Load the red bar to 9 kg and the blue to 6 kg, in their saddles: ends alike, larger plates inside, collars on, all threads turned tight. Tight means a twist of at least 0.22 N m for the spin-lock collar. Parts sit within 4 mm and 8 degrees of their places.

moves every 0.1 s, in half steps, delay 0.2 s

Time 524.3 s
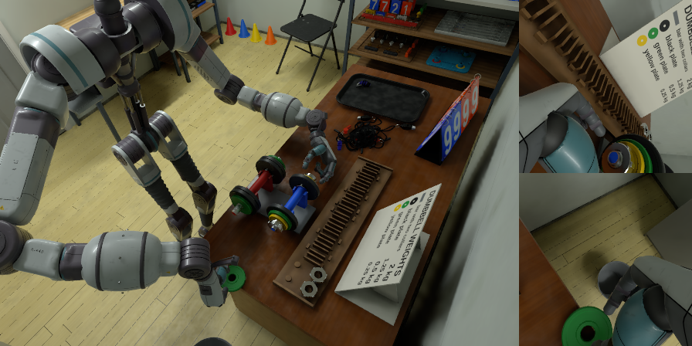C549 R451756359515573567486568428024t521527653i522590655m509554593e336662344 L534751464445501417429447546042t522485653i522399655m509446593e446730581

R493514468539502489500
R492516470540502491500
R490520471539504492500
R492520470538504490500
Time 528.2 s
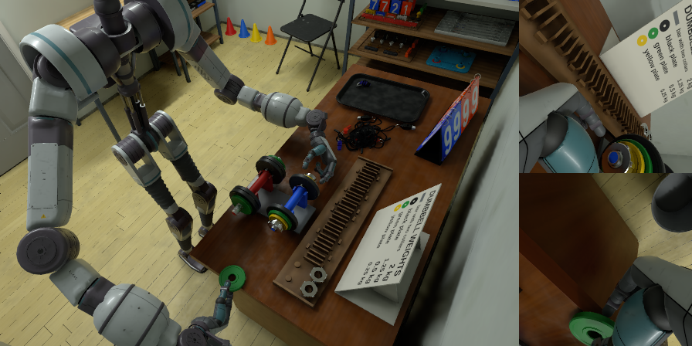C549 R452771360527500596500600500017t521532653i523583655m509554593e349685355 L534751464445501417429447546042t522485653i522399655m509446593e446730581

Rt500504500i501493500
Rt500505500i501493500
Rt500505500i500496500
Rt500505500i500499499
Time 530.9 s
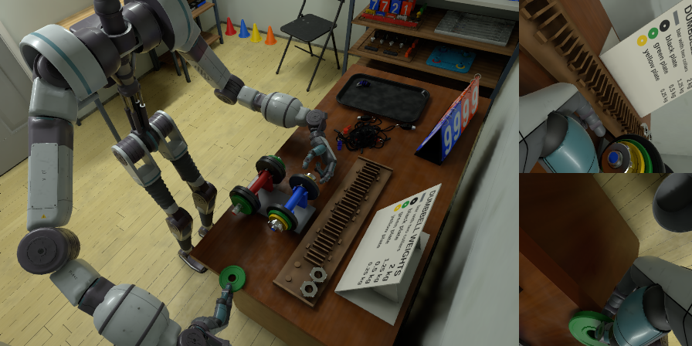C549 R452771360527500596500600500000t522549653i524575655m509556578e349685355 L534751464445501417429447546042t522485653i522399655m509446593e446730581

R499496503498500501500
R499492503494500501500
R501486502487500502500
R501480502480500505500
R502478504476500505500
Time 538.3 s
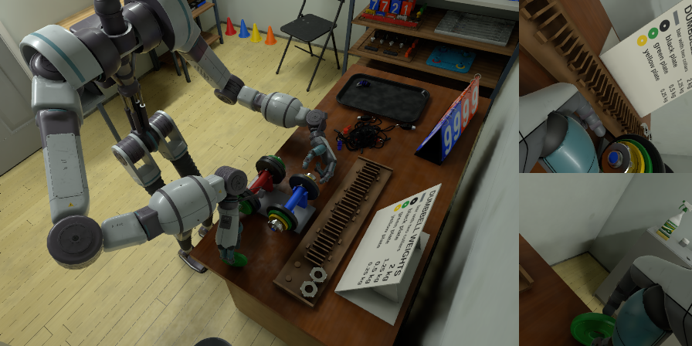C549 R458751383499600493473493404019t522531653i523585655m508554593e376671351 L534751464445501417429447546042t522485653i522399655m509446593e446730581

R498474501t500492501i499508500
R500460500t500489501i499511500e500478491
R500458500500498500500t500499500i500501500
R502468499500488500500t500499500i499500500
R498486501502478499500t500497500i499502500
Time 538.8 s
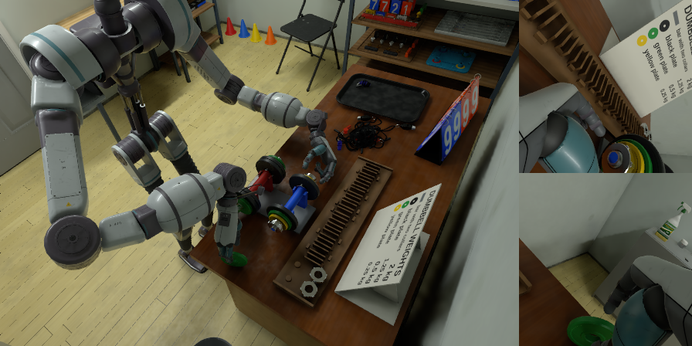C549 R458747383499600493473493404029t521524654i522593655m508554593e376669350 L534751464445501417429447546042t522485653i522399655m509446593e446730581

R499494498504470498500t500492500i499508500
R499494498504464498500t500490500i500510500
R498496496504462498500t500489500i500511500e464466482
R497498499503462496500t500488500i500511500
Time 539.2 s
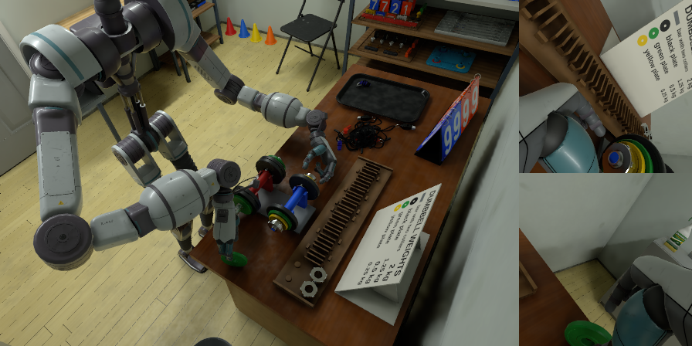C549 R458742383500600494487494401035t521520654i521596655m508554593e372665347 L534751464445501417429446546042t522485653i522399655m509446593e446730581

R499496498503462496500t500488500i500511500
R498498501505460497500t500489500i500511500
R499496498505460497500t500489500i500511500
R498496496505462497500e453468485
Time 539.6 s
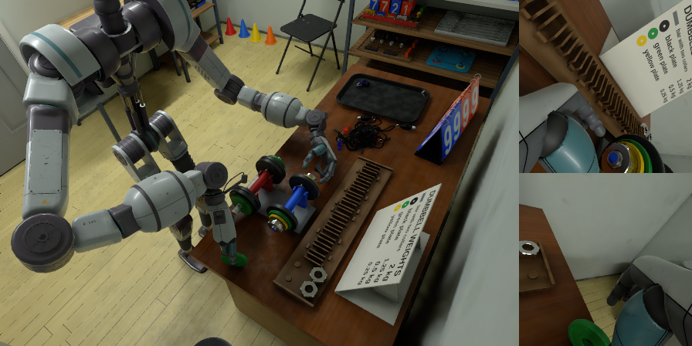C549 R458742383503600496514496401056t521506654i521610655m508554593e365659344 L534751464445501417429447546042t522485653i522399655m509446593e446730581

R497496499505462497500
R500496500504462496500
R499496498503460496500
R498496496503460496500
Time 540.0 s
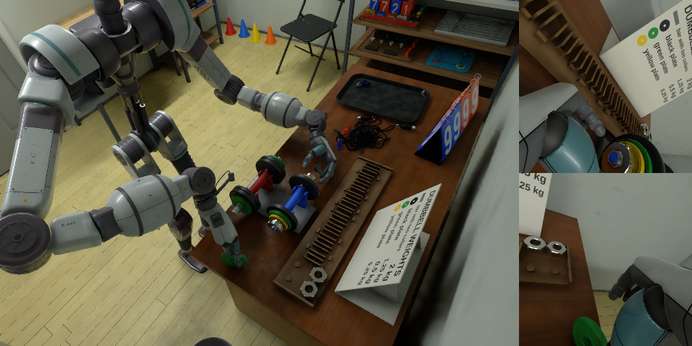C549 R458741383504600501541499409072t521495654i521622655m508554593e356653341 L533751464445501417429446546042t522485653i522399655m509446593e446730581

R498496496505462497500e453470494
R498496496505462497500
R500496496505462497500
R498498496505462497500
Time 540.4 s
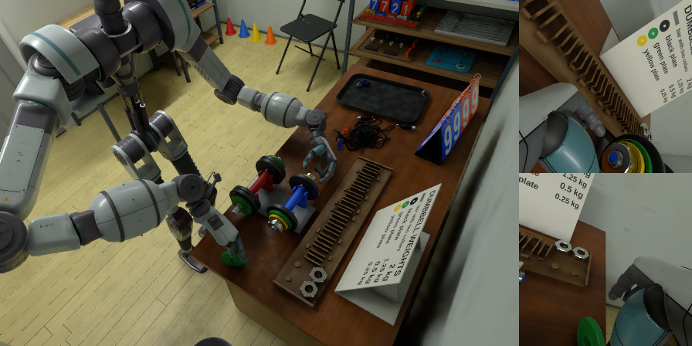C549 R458740383505600504565500424073t521495654i521622655m508554593e346648340 L534751464445501417429447546042t522485653i522399655m509446593e446730581

R498498496505462497500
R498498496505462497500e470474497
R500498496505462497500
R499500494505462497500
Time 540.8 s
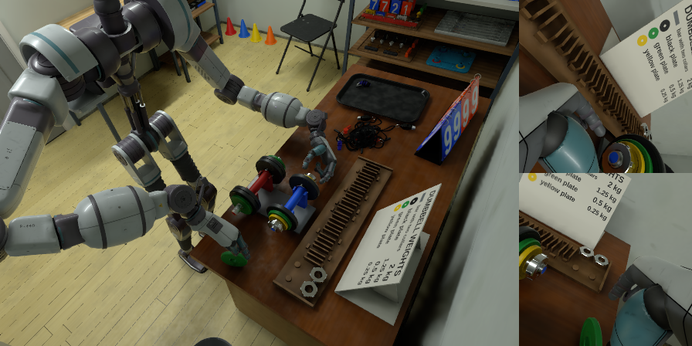C549 R458740383505600508583501445073t521495654i521622655m508554593e338643340 L534751464445501417429446546042t522485653i522399655m509446593e446730581

R500498496505464497500
R499500494504468498500
R500500496504476498500
R500500496504484498500e501482497
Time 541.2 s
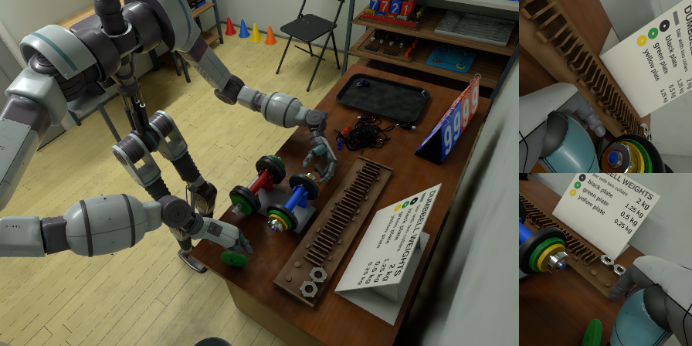C549 R457740382503599512595500470073t521495654i521622655m508554593e334639339 L534751464445501417429447546042t522485653i522399655m509446593e446730581

hold
R500498500500498500500
hold
R500500500
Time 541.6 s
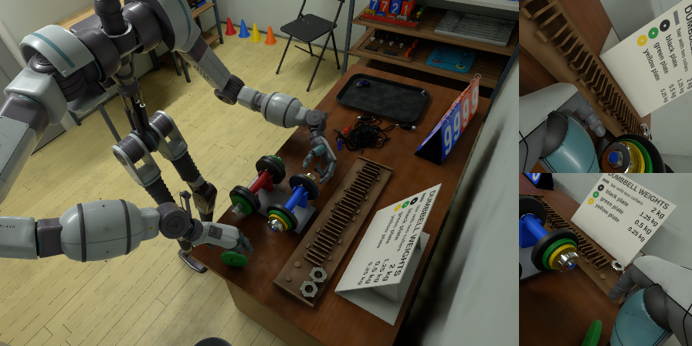C549 R457740381503599514598500482073t521495654i521622655m508554593e333635339 L534751464445501417429446546042t522485653i522399655m509446593e446730581

L502498499t500498500i500502500
R500512500 L510492497t500495500i500504500m500500499
R501524502 L520478495501500497500t500499500i500501500m499500500
R501542502 L538458486507504492500
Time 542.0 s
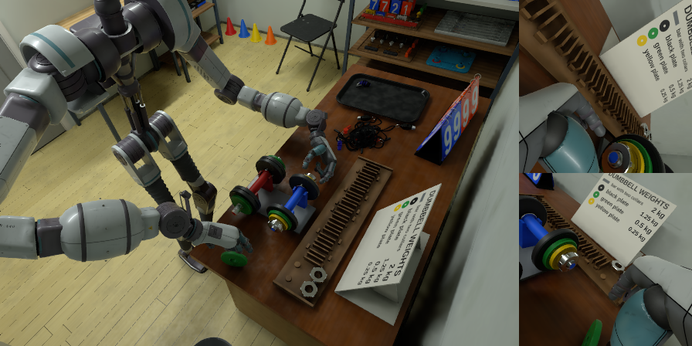C549 R457740381503599514598500482073t521495654i521622655m508554593e333635339 L534751464445501417429447546042t522485653i522399655m509446593e446730581

R500554500 L551438473513506485500t500501500m500500501
R499554498 L550432453518508478500
R500548500 L534440438522510473500
R500540500 L520448428525512470500
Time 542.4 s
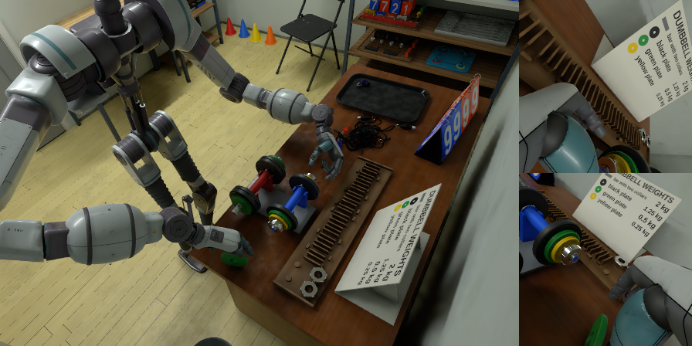C549 R457747382503599514598500482073t521495654i521622655m508554593e335639339 L541743461443508418427449546039t522483653i522401655m508446593e455727580

R498536501e513516503 L510458421525512470500
R499530498 L501468417524512468500
R500522500 L498476414524512468500
R500516500t500504500i500496500 L491486413525510470500
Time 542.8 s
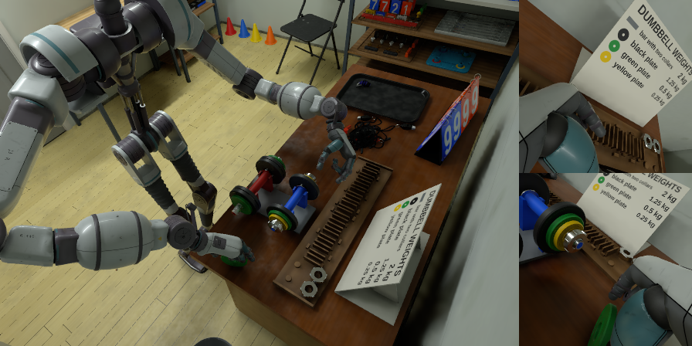C549 R457757382503599514598500482073t521495654i521622655m508554593e338645340 L546733445441536428421457544039t522483653i522401655m509446593e474719572

L488488412523510471500
L483492412524512468500
Rt500503500i500497500 L482500413524512468500
Rt500503500i500497500 L480506414524512468500
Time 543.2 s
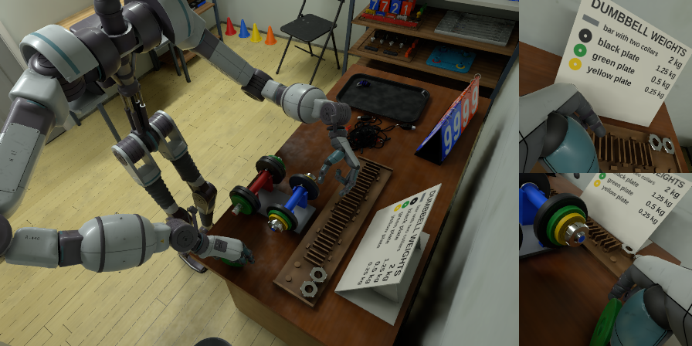C549 R457759382503599514598500482067t522498654i521618655m508554593e339646340 L544731427446560441416468544039t522483653i522401655m509446593e484714559

Rt500503500i500497500 L480510414525510470500
Rt500498500i500497500 L478512415525510470500
L476516416524512468500
Ri500497500 L474520417524512468500
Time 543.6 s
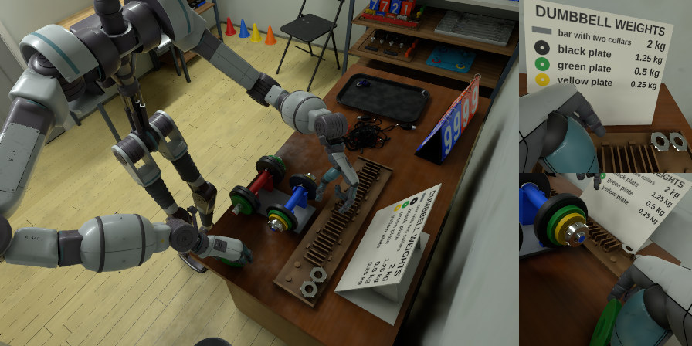C549 R457759382503599514598500482063t522501654i521614655m508554593e339646340 L541733412455578456414477546039t522483653i522401655m509446593e488712547

Rt500499500 L473522418523512469500
Rt500499500i500497500 L471524418523512471500
Ri500497500 L472528420525512470500
Rt500499500 L471532418524510468500
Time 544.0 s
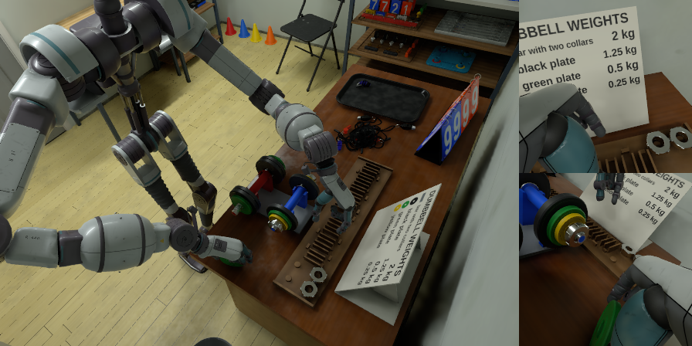C549 R457759382503599514598500482064t521498654i521611655m508554593e339646340 L537738396471592474415488551039t522483653i522401655m509446593e491708530

Ri500497500 L468536418523510469500
L468540418519510475500e482478409
R500498500i500497500 L472540420514508480500e480478414
R500486500i500497500 L477534440509504487500
